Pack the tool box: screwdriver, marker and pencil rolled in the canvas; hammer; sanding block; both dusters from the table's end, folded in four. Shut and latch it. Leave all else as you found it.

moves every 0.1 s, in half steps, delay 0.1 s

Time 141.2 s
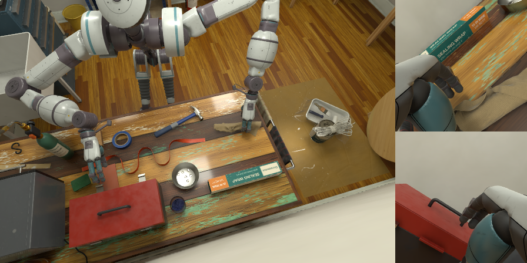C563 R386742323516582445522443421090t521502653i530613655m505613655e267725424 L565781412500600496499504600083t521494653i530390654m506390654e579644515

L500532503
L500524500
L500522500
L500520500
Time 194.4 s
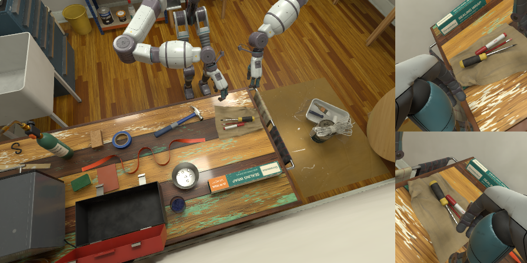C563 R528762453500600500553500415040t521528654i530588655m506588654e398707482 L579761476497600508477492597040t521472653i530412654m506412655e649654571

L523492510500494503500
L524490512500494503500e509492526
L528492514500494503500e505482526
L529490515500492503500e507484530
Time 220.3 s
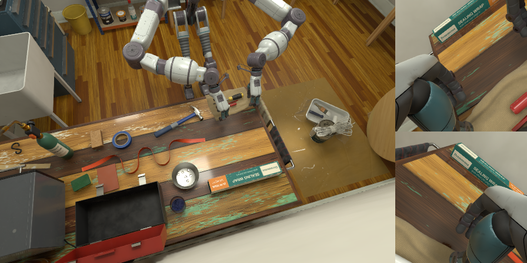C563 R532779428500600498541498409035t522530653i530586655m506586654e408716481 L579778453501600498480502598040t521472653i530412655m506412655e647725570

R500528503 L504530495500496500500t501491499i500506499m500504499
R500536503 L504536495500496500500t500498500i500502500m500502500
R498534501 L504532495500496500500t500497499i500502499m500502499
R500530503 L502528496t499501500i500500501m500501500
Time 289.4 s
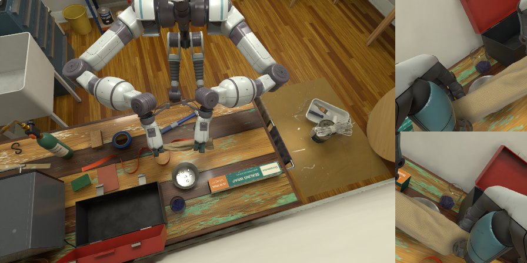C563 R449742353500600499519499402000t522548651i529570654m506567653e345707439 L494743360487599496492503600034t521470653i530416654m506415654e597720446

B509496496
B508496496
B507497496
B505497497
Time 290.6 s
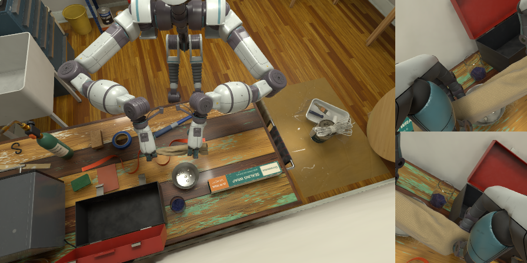C563 R442742348500600499517499401000t522548651i529570654m506567653e340707435 L487743354486599496495503600034t521470653i530416654m506415654e592720437

B507497496
B508497496
B508496496
B509496496
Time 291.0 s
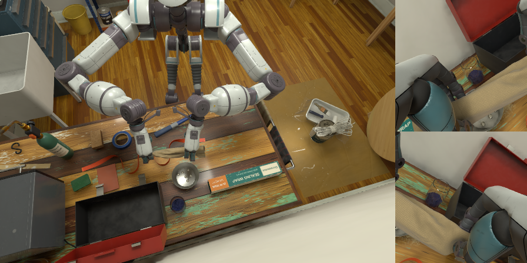C563 R438742344500600499516499401000t522548651i529570654m506567653e337707433 L484743350486599496496503600034t521470653i530416654m506415654e589720432

B509496495
B509496495
B509496495
B509496495
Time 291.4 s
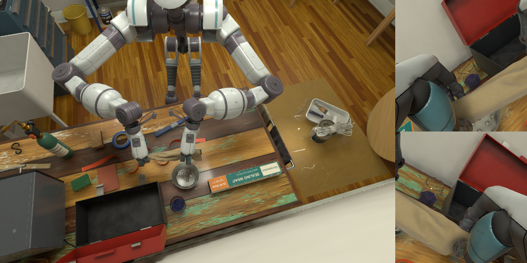C563 R434742341500600499514499401000t522548651i529570654m506567653e334707431 L479743346486599497497503600034t521470653i530416654m506415654e586720426

B508496496
B507497497
B505497497
B504498497
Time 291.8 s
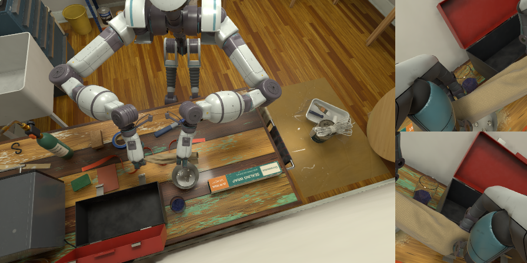C563 R430743338500600499513499401000t522548651i529570654m506567653e331707430 L475743343486599497498503600034t521470653i530416654m506415654e583720422

hold
B501500500
B501499500
B502499499
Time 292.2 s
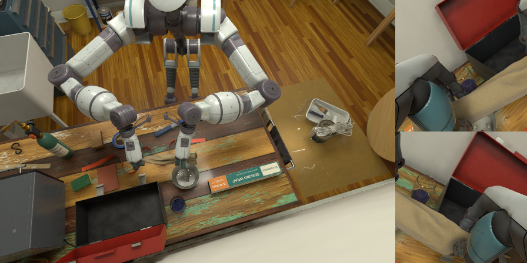C563 R429742338500600499513499401000t522548651i529570654m506567653e330707429 L475743342486599497499503600034t521470653i530416654m506415654e582720421

B503499498
B505498497
B506497497
B507497497
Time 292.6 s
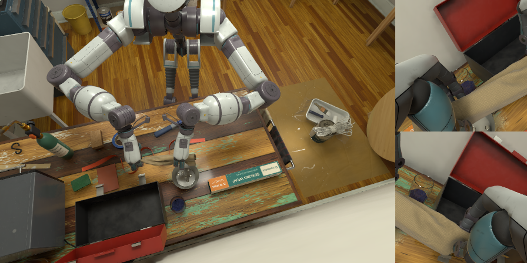C563 R427742336500600499512499401000t522548651i529570654m506567653e329707428 L472743340486599497499503600034t521470653i530416654m506415654e581720418

B508496496
B509496495
B509496495
B509496495
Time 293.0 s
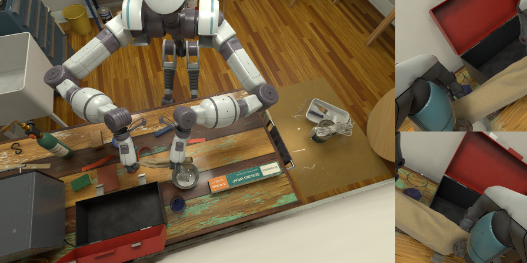C563 R422742333500600499511499401000t522548651i529570654m506567653e326707427 L468743336486599497501503600034t521470653i530416654m506415654e577720413

B509496495
B509496496
B509496496
B508496496
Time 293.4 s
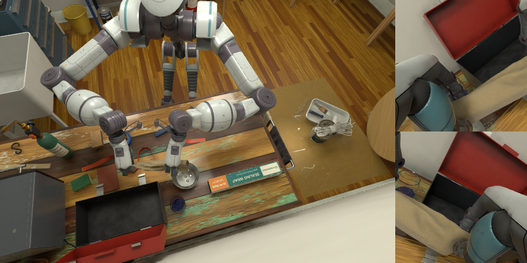C563 R418742329500600499510499400000t522548651i529570654m506567653e322707425 L463743332486599497502503600034t521470653i530416654m506415654e574720407

B506497496
B505498497
B504499498
B502499499
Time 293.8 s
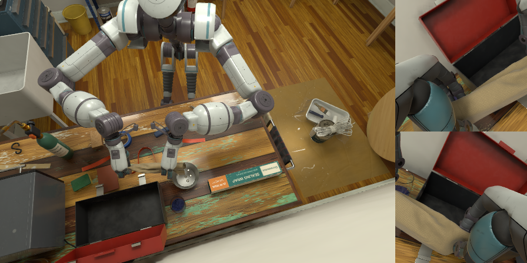C563 R414742328500600499509499400000t522548651i529570654m506567653e320707424 L460743330486599497503503600034t521470653i530416654m506415654e572720404

hold
B502499499
B506497497
B510495495
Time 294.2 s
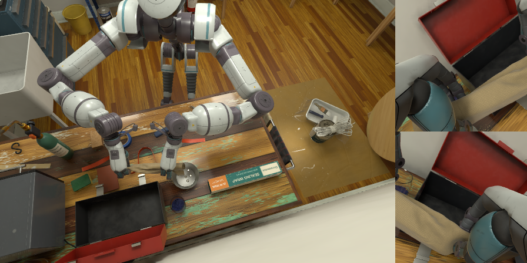C563 R413742327500600498508498400000t522548651i529570654m506567653e319707423 L459742329486599497503503600034t521470653i530416654m506415654e570720402

B513494494
B513494493
B512495494
B509496496
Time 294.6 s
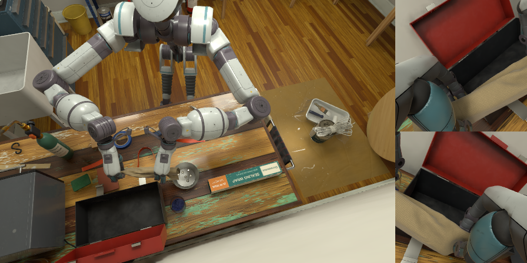C563 R406743322500600499506499400000t522548651i529570654m506567653e314707420 L452743323486599498505503600034t521470653i530416654m506415654e565720395

B504498498
hold
hold
hold
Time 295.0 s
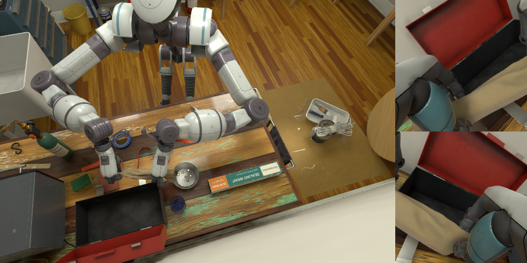C563 R405742321500600499506499400000t522548651i529570654m506567653e313707420 L451743323486599498506503600034t521470653i530416654m506415654e564720393

hold
hold
hold
hold
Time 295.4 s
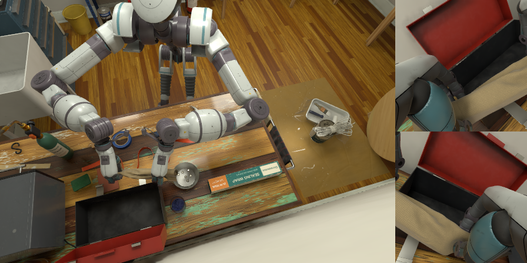C563 R405742321500600499506499400000t522548651i529570654m506567653e313707420 L451743323486599498506503600034t521470653i530416654m506415654e564720393

hold
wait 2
R485500477503496500500 L484500482503498500500
R469500453503494500500 L469500463504494502500
R461500442504492499500 L460502455504492502500
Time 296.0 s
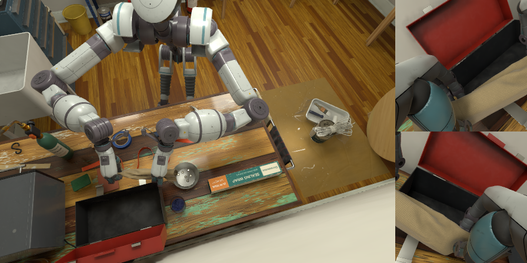C563 R403742318500600500508500400000t522548651i529570654m506567653e314707419 L449743320486599499504502600034t521470653i530416654m506415654e560720391

R462500441504492499500 L460502455504492499500
R463498442504492502500 L462500456504492499500
R463498445504492502500e513488485 L463498458503492500500e448490475
R464498447503492500500e513488485 L463500458503492500500e449490476
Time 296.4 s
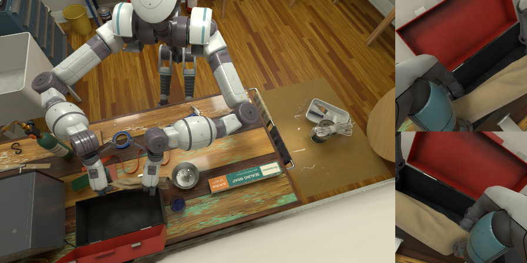C563 R395742306499600504514504401000t522548651i529570654m506567653e317705416 L440743310486599502498498600034t521470653i530416654m506415654e547719385

R463498445503492500500e517492482 L462500456503492500500e449490479
R463502445503492500500e521496481 L461504459504492502500
R463504448503492500500e523496480 L462504461504492502500
R465508451503492500500e523496480 L462504464503492500500
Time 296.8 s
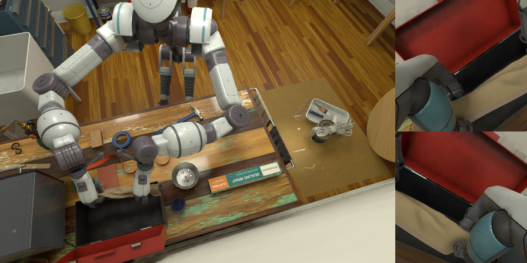C563 R387742294499600507520507402000t522548651i529570654m506567653e322704411 L432744302485599505492494600034t521470653i530416654m506415654e535717380

R465506451503492500500 L462504464503492500500
R465506451504492502500 L462504464503492500500
R464506450504492502500 L462506464503492500500
R464508450503492500500 L462506464503492500500
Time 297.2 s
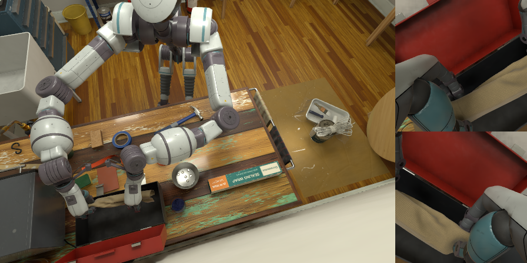C563 R379744283498599511526511404000t522548651i529570654m506567653e329703405 L423745294484599507486490599034t521470653i530416654m506415654e522715377

R468506454503492500500 L464504467501492502500
R481502472 L477502480500494500500
R493498490
hold
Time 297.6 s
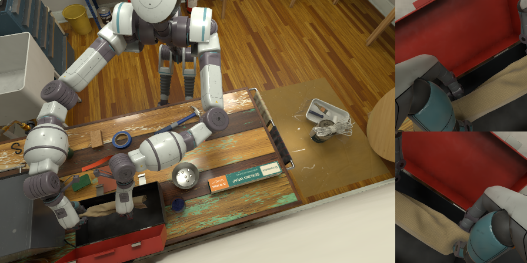C563 R373745275498599513531513406000t522548651i529570654m506567653e335702401 L417746288484598509481488598034t521470653i530416654m506415654e513714376

L501496502498500501500
R501500502498500501500
hold
L499502498
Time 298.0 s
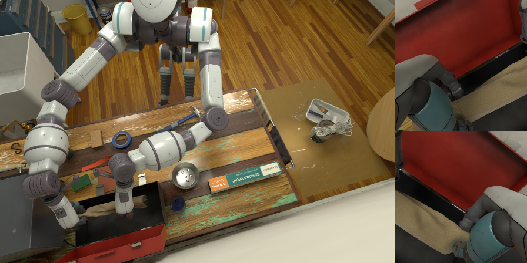C563 R373745275497599512530512406000t522548651i529570654m506567653e335702401 L417746288484598508481489598034t521470653i530416654m506415654e514714376

hold
hold
hold
hold
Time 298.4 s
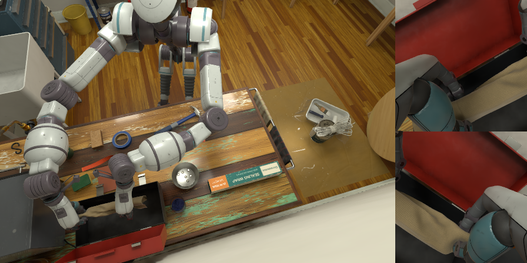C563 R373745275497599512530512405000t522548651i529570654m506567653e335702401 L417746288484598508481489598034t521470653i530416654m506415654e514714376

hold
R498522501503500500500 L498520501503500500500
R497542502506500501500 L498542504504500502500
R497554502507500502500 L498554504507500502500e501522504
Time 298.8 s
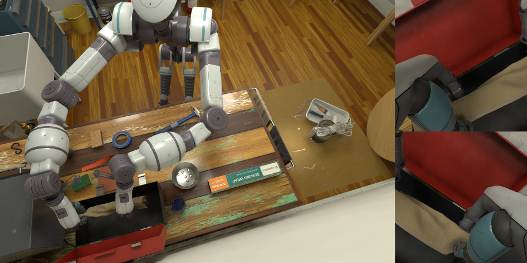C563 R373749276497599514530514406000t522548651i529570654m506567653e336704401 L416750288483598510481487597034t521470653i530416654m506415654e513717376

R497550502507500502500e506512498 L500550503507500502500e499518506
R496548505506500501500e506512498 L498548504504500502500e496520505
R496544505504500502500e506512498 L495546506504500502500
R498548507507500502500 L496542508507500502500
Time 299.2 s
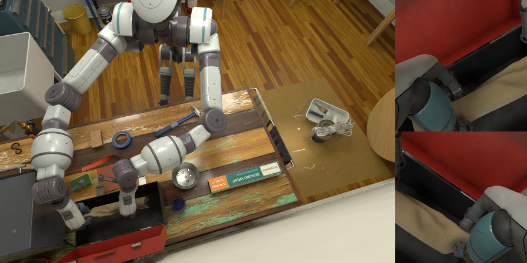C563 R372760277495598518530519407000t522548651i529570654m506567653e337707401 L416761289482597514481483597034t521470653i530416654m506415654e513721377

R499546508507500502500 L499542508507500502500
R499544508506500501500 L500540507507500502500
R497544510506500501500 L499538508507500502500
R497544510507500502500 L496538511507500502500
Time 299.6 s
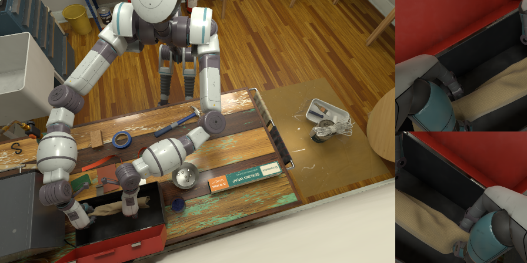C563 R372770279494597523530524408000t522548651i529570654m506567653e339711400 L415770291480596519482477596034t521470653i530416654m506415654e512725379

R497544510507500502500 L497540510506500501500
R497544510507500502500 L499540508506500501500
R496542508507500502500 L497536510505500504500e501512504
R499524506 L498522507
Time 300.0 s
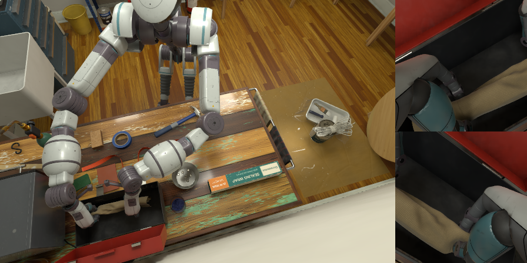C563 R371780281493596528529529409000t522548651i529570654m506567653e342714400 L415779294479595524482473594034t521470653i530416654m506415654e511729380

R501506502
L501498502500500500500
hold
hold
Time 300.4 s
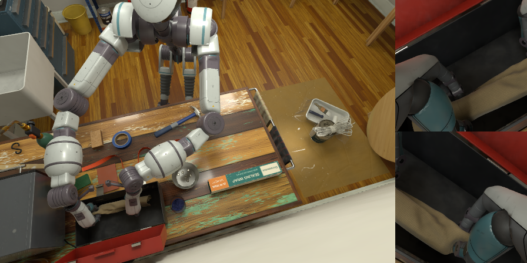C563 R371781281493596528529529409000t522548651i529570654m506567653e342715399 L415780294479595524482472594034t521470653i530416654m506415654e511729380

hold
hold
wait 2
R499508498 L502506499
R500514497 L500512497
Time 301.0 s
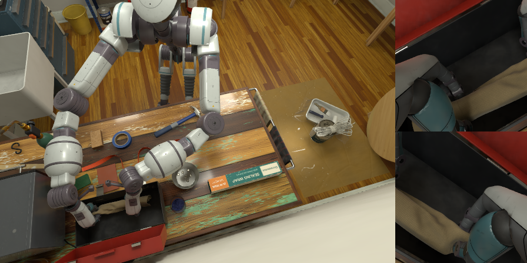C563 R371781281492596528529529409000t522548651i529570654m506567653e342715399 L415780294479595524482472594034t521470653i530416654m506415654e511730380

R502518496 L500516497
R500516497 L502514496
R502516496 L502514496
R502512493 L501510494
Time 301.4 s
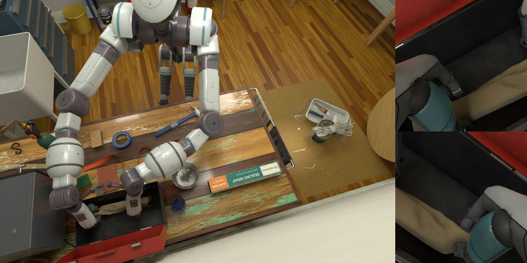C563 R371785280493596529529529409000t522548651i529570654m506567653e344716399 L415784293479595524482472594034t521470653i530416654m506415654e510731381

R504510492 L502510493
R502510493 L502510493
L502506496t501492499
R499502498
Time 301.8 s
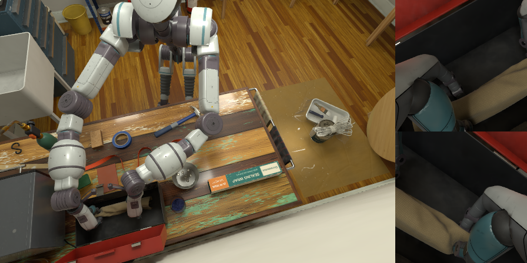C563 R372787279493596529530530409000t522548651i529570654m506567653e347717398 L415785291479595524482472594033t521470653i530416654m506415654e510731381

hold
Lm500502500
Lt501492499
hold
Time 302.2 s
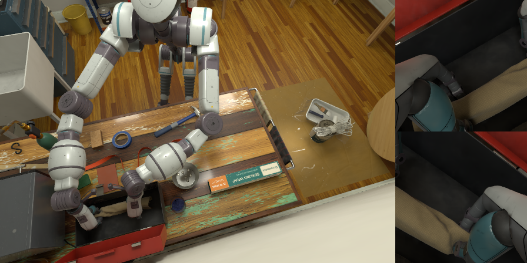C563 R372787279492596528529529409000t522548652i529570654m506567653e347717398 L415785292479595524482472594033t521469653i530416654m506416654e510731381

hold
Lt501491499i499507499m500502500
Rt501517494i500487495m500496498 Lt501492499i499506499
Rt500504498i500498498m499505500 Lt500499499i500500499m500497500
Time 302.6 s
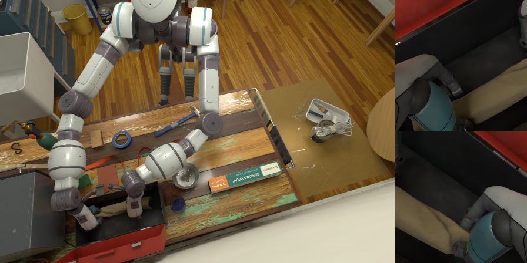C563 R372787279492596528529529409000t522548652i530570654m506567653e347717398 L415785292479595524482472594033t521469653i530416655m506416654e510731381

Rt499486501i500513500m499517501 Lt500507500i500492500m500491500
Rt499478502i500520501m500517501 Lt500511500i500488500m500489500
Rt499478502i500519501m500517501 Lt500511500i500490500
Rt500488501 Lt500506500i500495500
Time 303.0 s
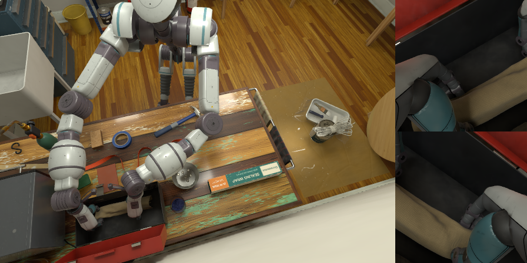C563 R372787279492596528529529409038t521529653i530588655m506586654e347717398 L416785292479595524482472594053t521479653i530405655m506405654e510731381

Rt500496500i500503500 L500502500
Rm500501500
L500500500
Lt500499500
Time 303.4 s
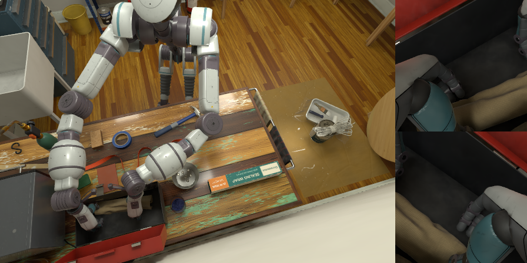C563 R372787279492596528529529409046t521525653i530591655m506591654e347717398 L416785292479595524482472594057t521481653i530404655m506404654e510732381

hold
hold
hold
hold
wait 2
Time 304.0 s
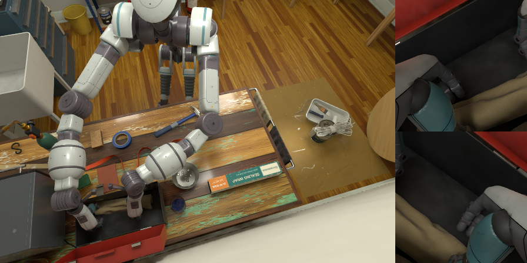C563 R372787279492596528529529409046t521525653i530591655m506591654e347717398 L416785292479595524482472594056t521480653i530404655m506404654e510731381

R500486497 L500486497
R501472494 L501472494
R502464493 L501464494
R502466496e498478494 L502464496
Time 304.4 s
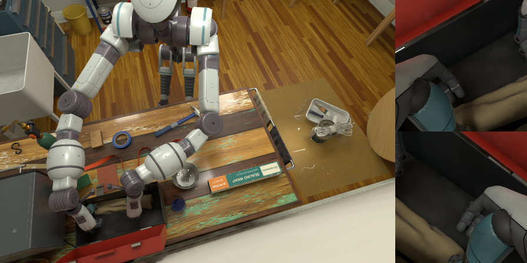C563 R372782278493596528529529409046t521525653i530591655m506591654e347715397 L416781291479595524482472594056t521480653i530404655m506404654e510729380

R504464495 L502464493
R502460493 L502462493
R502446493 L501448492e499468488
R501424492 L501430492e500458487
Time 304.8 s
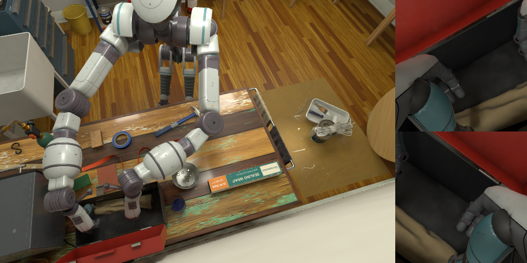C563 R372773277492596528529529409046t521525653i530591655m506591654e347710396 L416772289479595524482472594056t521480653i530404655m506404654e510725378

R503414490 L504418492
R504414492 L504418492
R504416492 L503420490
R503420490 L500426490
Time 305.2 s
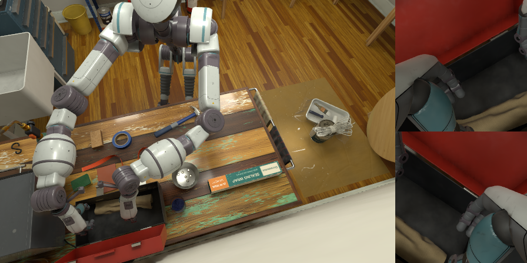C563 R373754275493596528529529409046t521525653i530591655m506591654e348701394 L417754287479595524482472594056t521480653i530404655m506404654e509716376

R501452494 L501456494
R499484498 L502484499
hold
L499502498
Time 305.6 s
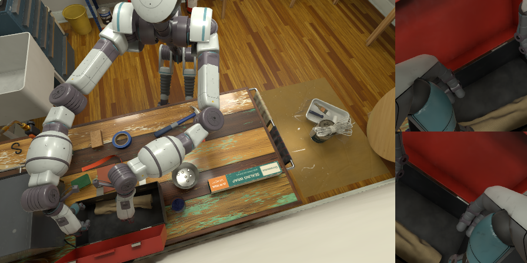C563 R373748274492596528529529409046t521525653i530591655m506591654e350698393 L417748287479595524482472594056t521480653i530404655m506404654e508713375

hold
hold
R514492522t500498500i500502500m500502500e467498516 L537494519499498498500e546502505
R526486543498498501500 L573488540498494497500e591510511
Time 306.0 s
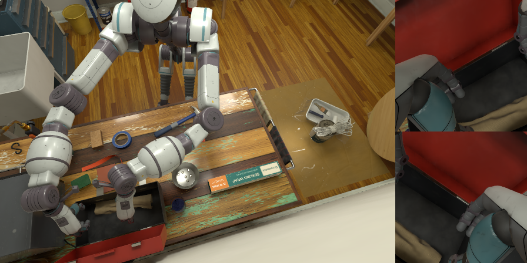C563 R374747276493596528530529409046t521525653i530592655m506591654e347697394 L419748288480595523482473594056t521480653i530404655m506404654e512713376

R531480554498496501500m500502500 L592482548497494500500e605516515
R536480553497496500500 L590480549497494500500e599514520
R532482551499496498500 L588484546499494498500e594510524
R530486553500496500500t500498500i500501500m500501500 L585486546499494498500e589504525
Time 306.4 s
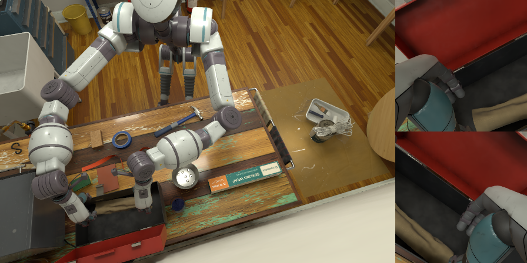C563 R381743287491596526532527409049t521523653i530593655m506593654e335698401 L439744298479596519476476594056t521480653i530404655m506404654e534716380

R537496558 L586486547499494496500
R545500566502498499500t500499500 L589482548498494497500
R549502568500496497500 L589484548499494498500
R549502568 L588486549499494498500
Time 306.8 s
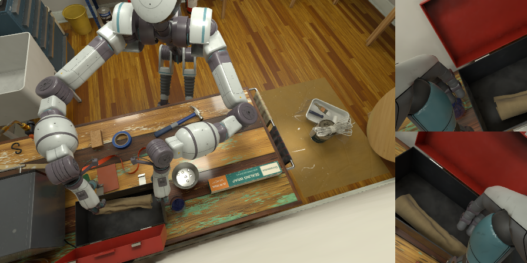C563 R390742300490596525534526410052t521522653i530594655m506594655e327701406 L458741308480597515471479594056t521480653i530404655m506404654e553718387

R549504568502496499500 L586490553499496496500
R547504568502496499500e479504519 L587496557e584496547
R549502568502496499500e479500516 L586500560500498497500e584496554
R549502568500496500500 L586498560498498497500e581494556
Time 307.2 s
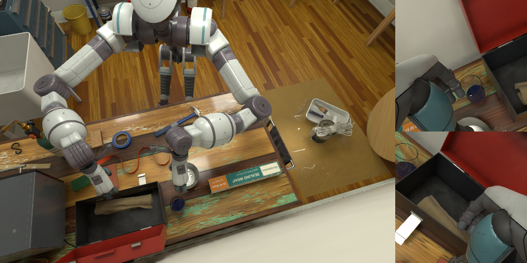C563 R401743315490597524537526411052t521522653i530594655m506594655e322702411 L476740320481597513469482593056t521480653i530404655m506404654e571718397

R551504567 L587500562499498496500e579492560
R549502568500498497500 L587500562500498497500e582490568
R548502566500496497500 L586500560499498498500e578488572
R548504566 L586500560499498498500e576484576
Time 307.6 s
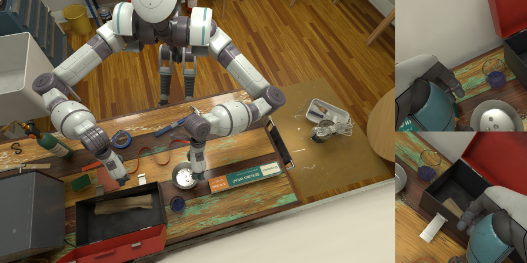C563 R412744330490597522539525411052t521522653i530594655m506594655e319704413 L495740333483598511467484593056t521480653i530404655m506404654e589716412

R549504568502496499500 L586496560500498497500e572478578
R549504568500496500500 L586500560499498496500e569474583
R548502566500496500500 L585498558498498497500
R549504568502496499500 L583500560499498498500
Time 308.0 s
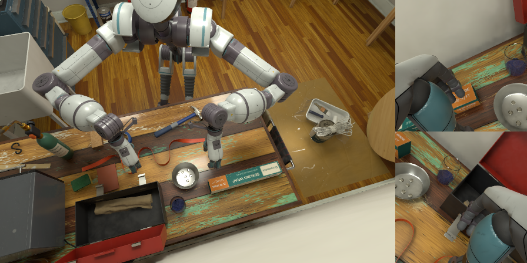C563 R422744345489597521541524412052t521522653i530594655m506594655e319705414 L514740345485599508465487593056t521480653i530404655m506404654e605711431

R549510568502496499500 L583500560500496497500
R548518566499496498500 L585500558499496496500
R548524566499496498500e511516494 L585500558498498497500
R549524568499496498500e510510493 L583498560
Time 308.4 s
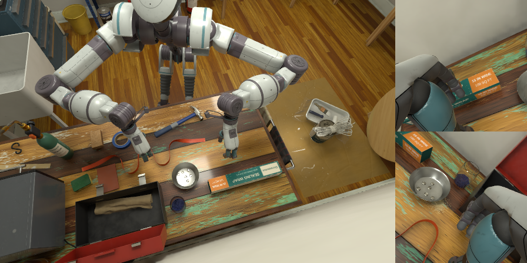C563 R433748359490597520544523413052t521522653i530594655m506594655e321708413 L533740358487599506463490592056t521480653i530404655m506404654e618701454

R549522568499496498500 L585498561499498498500
R549522568500496500500 L585500561498496497500
R548522566500496500500 L579498563498494497500
R548524566499496498500 L571498566499492496500
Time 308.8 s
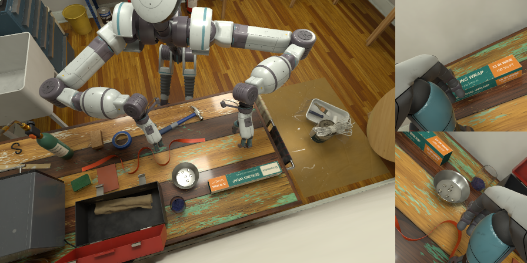C563 R444753374490598519547521414052t521522653i530594655m506594655e325712410 L551740371489599504460492591056t521480653i530404655m506404654e624683480

R547524568499496498500 L568500569500492493500e499426607
R548522569499496498500 L566500570500492493500e491430607
R549522568499496498500 L569498571498490494500e483432609
R549524568499496498500 L569498571498490494500e476434607
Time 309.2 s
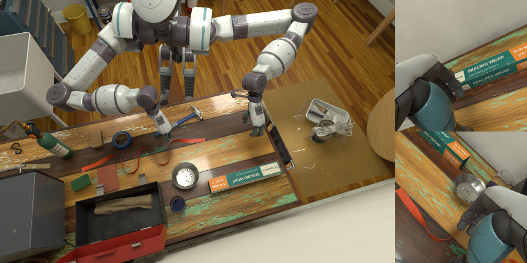C563 R455758389490598517549520415052t521522653i530594655m506594655e332717406 L566740386494600502454495589056t521480653i530404655m506404654e622667504

R548522566499494498500 L569500571498492494500e469438604
R548522566 L568500569498492494500
R549524568499496498500e556524475 L568500569500490493500
R548524566497496500500 L564498564501490494500
